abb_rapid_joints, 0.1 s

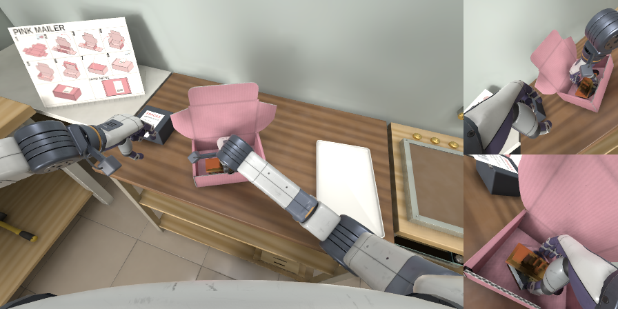R joints 28 7 -51 93 0 -77 45, 540 23 32, 2 1 -100, 99 14 2, 70, tips 15 4 125, 21 89 125, 4 89 126, -13 89 122, -27 90 109. L joints 48 77 -64 133 40 -41 44, 475 224 203, 23 -12 -97, -86 44 -26, 28, tips 15 -17 124, 15 -76 126, 6 -44 75, -10 -41 65, -22 -39 60. Torso joints 775. Base. Head 0 55. Camera 123 0 657, 58 0 -81, 0 -100 0
T_ROB_R: MoveAbsJ [27.8,7.5,-50.8,93.1,0.1,-77.0,44.9], vmax, fine, tool0;
T_ROB_R: g_MoveTo 69.7;
T_ROB_R: Set_thumb [14.8,4.1,124.6];
T_ROB_R: Set_index [20.8,88.6,125.2];
T_ROB_R: Set_middle [3.6,89.1,125.7];
T_ROB_R: Set_ring [-12.8,89.4,121.9];
T_ROB_R: Set_little [-27.2,89.5,109.1];
T_ROB_L: MoveAbsJ [48.1,77.3,-64.3,132.6,39.8,-40.7,43.7], vmax, fine, tool0;
T_ROB_L: g_MoveTo 27.8;
T_ROB_L: Set_thumb [15.3,-17.4,124.1];
T_ROB_L: Set_index [14.8,-76.5,125.5];
T_ROB_L: Set_middle [6.4,-43.9,74.8];
T_ROB_L: Set_ring [-10.0,-40.6,65.5];
T_ROB_L: Set_little [-21.6,-38.6,59.7];
Set_torso [775.4];
Set_base [0.0,0.0,0.0];
Set_head [-0.1,54.5];

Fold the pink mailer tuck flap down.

T_ROB_R: MoveAbsJ [27.9,7.5,-50.7,94.0,0.2,-78.0,44.7], vmax, fine, tool0;
T_ROB_R: g_MoveTo 69.3;
T_ROB_R: Set_thumb [14.9,4.1,124.7];
T_ROB_R: Set_index [20.7,88.8,125.0];
T_ROB_R: Set_middle [3.6,89.3,125.7];
T_ROB_R: Set_ring [-12.8,89.6,121.9];
T_ROB_R: Set_little [-27.4,91.3,108.5];
T_ROB_L: g_MoveTo 27.9;
T_ROB_L: Set_thumb [14.9,-16.9,124.2];
T_ROB_L: Set_index [15.0,-75.5,125.2];
T_ROB_L: Set_middle [5.6,-44.2,75.4];
T_ROB_L: Set_ring [-10.0,-40.6,65.6];
T_ROB_L: Set_little [-21.3,-38.7,59.7];
Set_base [-0.1,0.0,0.0];
